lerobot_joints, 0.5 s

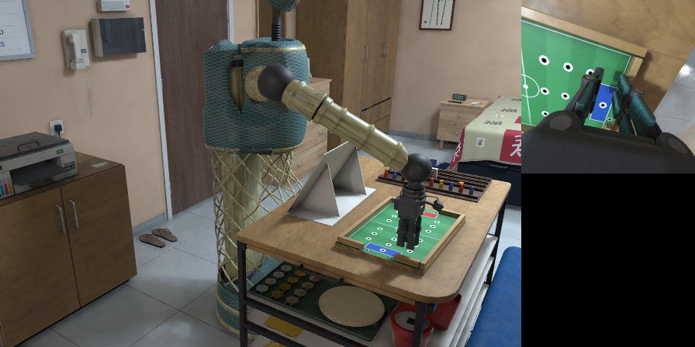R joints 118 62 32 79 111 61 19, 743 -674 75, 0 0 -100, -25 -97 -1, 26. Torso joints 726. Base. Camera 827 -1996 749, -37 86 -34, 92 39 -1
{"j1.pos": 117.8, "j2.pos": 62.4, "j3.pos": 32.1, "j4.pos": 79.1, "j5.pos": 110.9, "j6.pos": 61.2, "j7.pos": 19.3, "grip.pos": 23, "t1.pos": 726.0, "forward.pos": 0.0, "left.pos": 0.0, "turn_left.pos": 0.0}

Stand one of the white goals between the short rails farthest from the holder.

{"j1.pos": 123.1, "j2.pos": 60.3, "j3.pos": 30.4, "j4.pos": 93.8, "j5.pos": 106.3, "j6.pos": 60.1, "j7.pos": 34.9, "grip.pos": 23, "t1.pos": 726.0, "forward.pos": 0.0, "left.pos": 0.0, "turn_left.pos": 0.0}
